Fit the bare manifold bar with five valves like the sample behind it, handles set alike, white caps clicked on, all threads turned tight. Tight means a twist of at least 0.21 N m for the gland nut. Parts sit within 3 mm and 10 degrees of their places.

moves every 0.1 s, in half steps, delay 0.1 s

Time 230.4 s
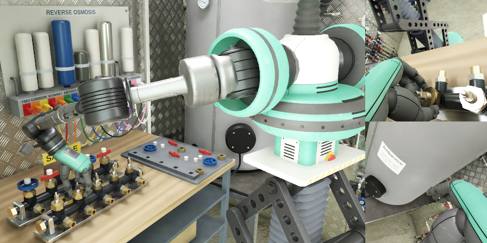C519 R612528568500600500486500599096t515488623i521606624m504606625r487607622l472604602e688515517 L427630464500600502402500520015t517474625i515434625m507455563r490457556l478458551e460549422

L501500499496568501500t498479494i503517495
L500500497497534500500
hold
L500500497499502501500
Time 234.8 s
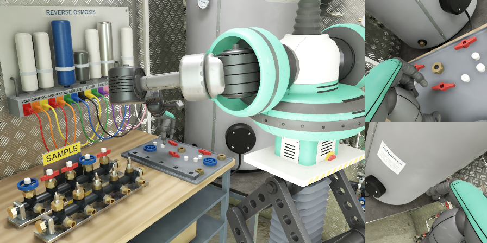C519 R612528568500600500486500599096t515488623i521606624m504606625r487607622l472604602e688515517 L489627565501600499467499406031t516485624i515423625m507456574r490460566l479461559e465550462

L557530598503454503500e567510594
L545532574503464503500
L527536544503478503500
L510532518
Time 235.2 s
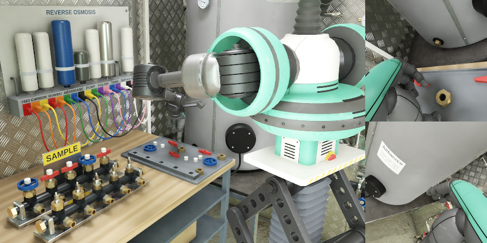C519 R612528568500600500486500599096t515488623i521606624m504606625r487607622l472604602e688515517 L500633583501600499495499400031t516485624i515423625m507456574r490460566l479461559e478552481

L500518506
L499506501501500501500
hold
L500500500
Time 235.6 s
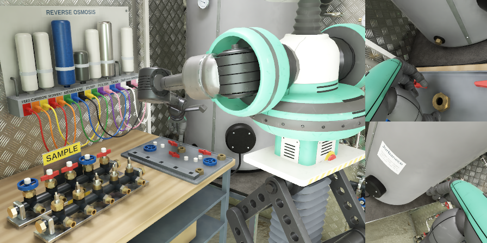C519 R612528568500600500486500599096t515488623i521606624m504606625r487607622l472604602e688515517 L500636584500600500497500400031t516485624i515423625m507456574r490460566l479461559e481555484

L500508500500498500500
L501522499500496500500
L504534499500494500500
L501536499
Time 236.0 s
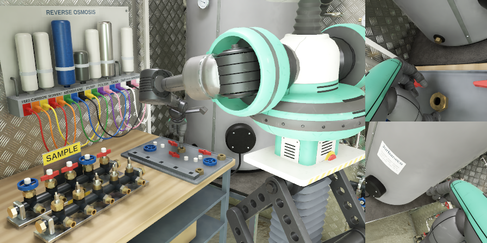C519 R612528568500600500486500599096t515488623i521606624m504606625r487607622l472604602e688515517 L501639584500600500499500400031t516485624i515423625m507456574r490460566l479461559e482556484

L500532500
L500528500
L500520500
hold
